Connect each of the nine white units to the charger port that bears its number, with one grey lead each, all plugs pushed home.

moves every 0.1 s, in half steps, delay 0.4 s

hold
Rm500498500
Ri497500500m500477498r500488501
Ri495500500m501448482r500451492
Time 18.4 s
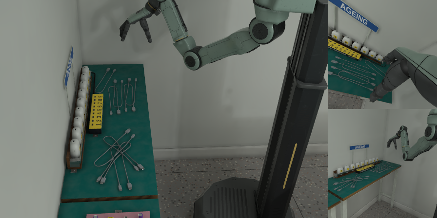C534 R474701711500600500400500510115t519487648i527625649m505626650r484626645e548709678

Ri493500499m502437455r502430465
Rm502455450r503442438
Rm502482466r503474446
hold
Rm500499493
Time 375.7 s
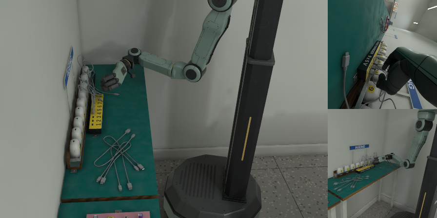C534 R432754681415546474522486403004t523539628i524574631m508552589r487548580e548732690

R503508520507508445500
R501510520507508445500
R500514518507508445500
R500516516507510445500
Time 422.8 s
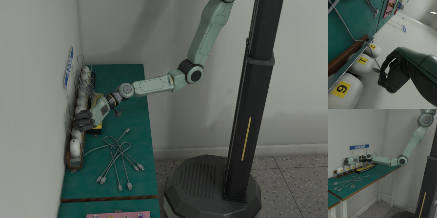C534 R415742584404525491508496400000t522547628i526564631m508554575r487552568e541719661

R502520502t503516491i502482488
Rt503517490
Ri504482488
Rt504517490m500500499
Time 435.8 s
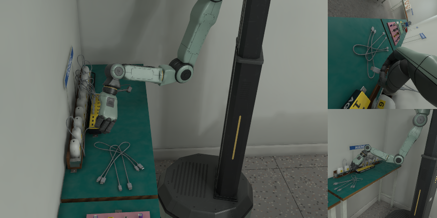C534 R440754594447584494520506402000t522546629i525564631m508553583r487550574e536722668

R476470560491518552500
R473492554496516543500
R475516536499512524500
R480528517501506510500
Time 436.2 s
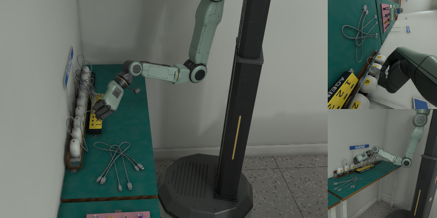C534 R434740605418557497502498400000t522546629i525564631m508553583r487550574e553725677

R489524508501504504500
R495512505500502502500m500500499r500500499
R499506504m500500497r500500498
Rm500500497r500501497
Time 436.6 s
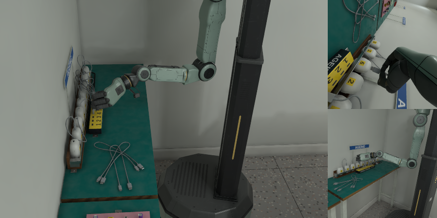C534 R428738615407535504493494400000t522546629i525564631m508553583r487550574e559725680

Rm500500497
Rr500501498
hold
hold
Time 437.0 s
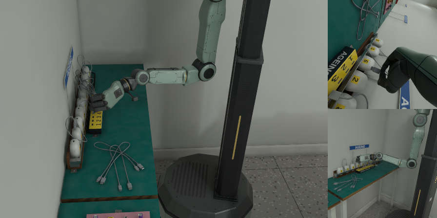C534 R427741616406534505492494401000t522546629i525564631m508553581r487550572e559725680

R500508498501496504500
R498518500499494508500
R498524502499494510500
R498526500499492510500
R498534500499492510500
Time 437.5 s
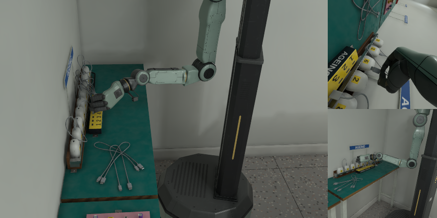C534 R427741615406533504493494400000t522546629i525564631m508553579r487551570e559725680

R498542500
R498542500501498504500
R498534498
R500524500
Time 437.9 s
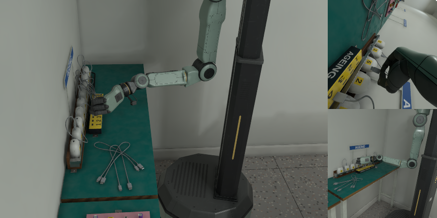C534 R427746615404526500499493400000t522546629i525564631m508553579r487551570e559725681

R500514500
R500512500
R500512500
R500512500
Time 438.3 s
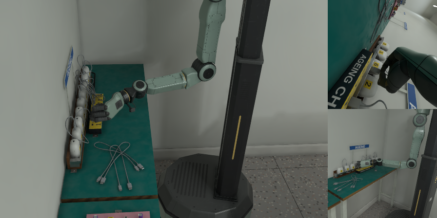C534 R426755615403524498500493400000t522546629i525564631m508553579r487551570e558725680

R502512500t502505497i501495497m500501498r500500499
R502512500t502506497
Ri501494497
R504512499t502507497i501493496
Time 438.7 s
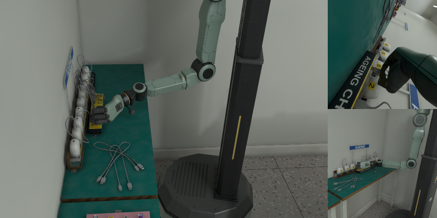C534 R426757615403523498500493400000t521546629i525563631m508553579r487551570e558725680

R504512499
Rt503508496i502492495
Ri502491495
Rt503509495r500500499
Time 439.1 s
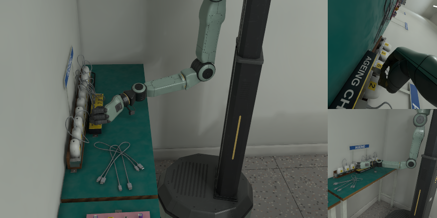C534 R426757615403523498500493400000t521547629i525564631m508554577r487551569e558725680

R504514499t503510495i502490494m500500501r499500500
R504518499r500500501
R506522499t502511494i501489493m500499502r500499502
Ri500488493
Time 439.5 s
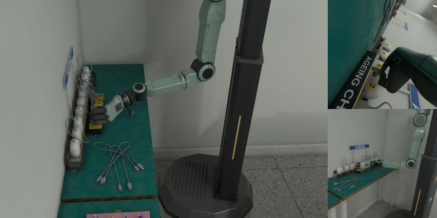C534 R426757615403523498500493400000t521547629i525564631m508554577r487551569e557725680

Rt503512493i501487492
R506520501
Rt504513492i502486491
hold
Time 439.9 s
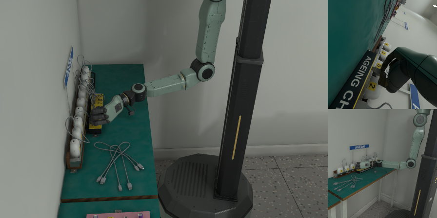C534 R425757615403523498500492400000t520548629i525564632m508553579r487550570e557725680

hold
R508516503t504515491i503484490m500500499r500501499
R508512503
R508510501
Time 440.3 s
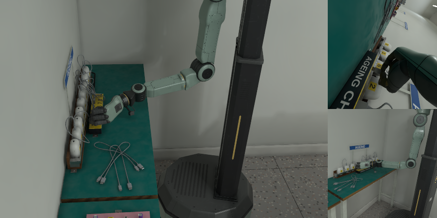C534 R425757615403523498500492400000t520548629i525564632m508553579r487550571e557725680

R508510501t505516490i504483489m500501499r500500499
R510510501
R510510501t505517489i504482488m500501498
R510510501
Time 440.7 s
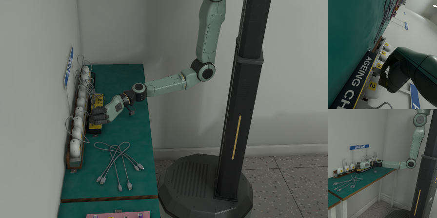C534 R426757615403524498500493400000t520548629i525564632m508553579r486551570e558725680

Rt505518488i504481487r500501499
hold
hold
R504506501t505516490i504483489m500500499r500500499
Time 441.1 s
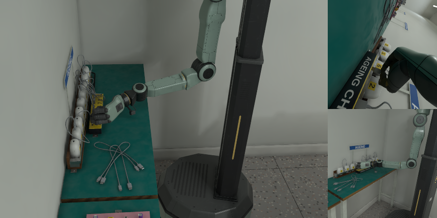C534 R427757616403523498500493400000t520548629i525564632m508554577r487551569e559725680

R504502501t504514492i503485491
R502498500t504513492i503486491
R500496500t504512493i503487492
R498496498500504498500t503508495i502491494
R498498498500510500500t502505497i501494496
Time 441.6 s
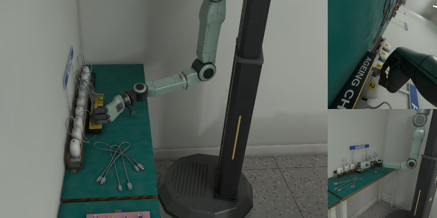C534 R427757616403523498500493400000t520548629i525564632m508554576r487552568e559725681

R500500498500512500500
R500502500500512500500i501494497
R500500500500510500500
R500498498500508500500
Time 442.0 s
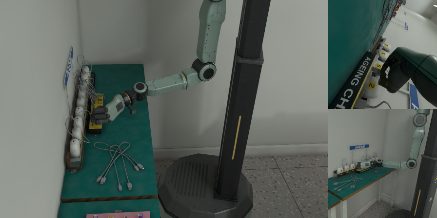C534 R427756615403524502496493400000t520547629i525563631m508554576r487552567e559725680

Rt502506497m500500501
R500500500500502500500r500500501
Ri501495497
hold
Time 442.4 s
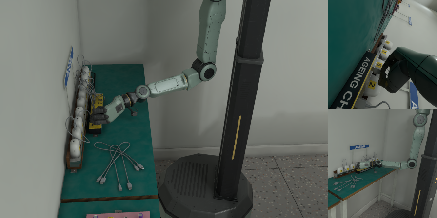C534 R427757616403524509490493401000t521546629i525563631m508554576r487552567e559725680

hold
R500500500500502500500
R500498500500504500500
R500498498500504500500
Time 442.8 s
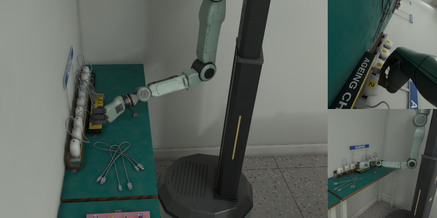C534 R427756616403524510488493401000t521546629i525563631m508554576r487552568e559725680

R500498498500506500500
hold
R500500500500506500500
R500500500500506500500
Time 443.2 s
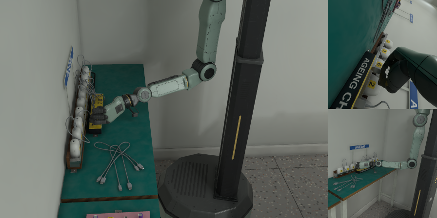C534 R427756616404524511487493401000t521546629i525563631m508554576r487552568e559725680

R500498498500506500500
R500498498500506500500
R500500500500508500500
R500502500500508500500
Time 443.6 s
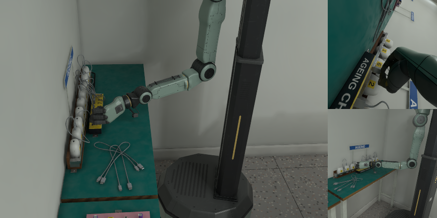C534 R427756616404524514484493402000t521546629i525563631m508554576r487552568e559725680

R500500498500510500500
R500500498500514500500
R498500498500518500500
R500500498500514500500
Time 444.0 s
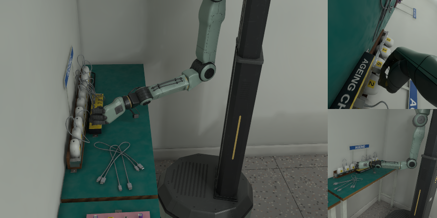C534 R427756616405524519478493403000t521546629i525563631m508554576r487552568e558725680

R500500500
hold
hold
hold
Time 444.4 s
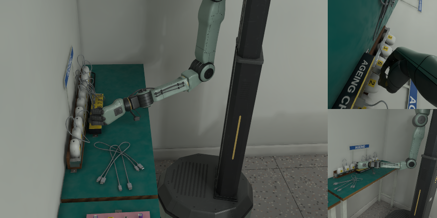C534 R426756616407524529468493405000t521546629i525563631m508554576r487552568e556725678

hold
R500502502
R500504502
R500508502
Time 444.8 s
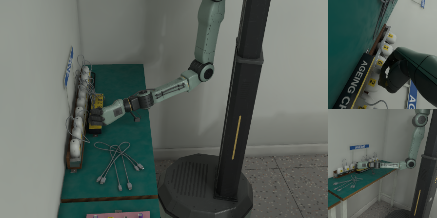C534 R426756616408524530467493406000t521546629i525563631m508554576r487552568e556725678

R500508500
R502510500i501494497
R502512502t502507496i501493496
R502512502t503508496i502492496
Rt503509496i502491495r500500499
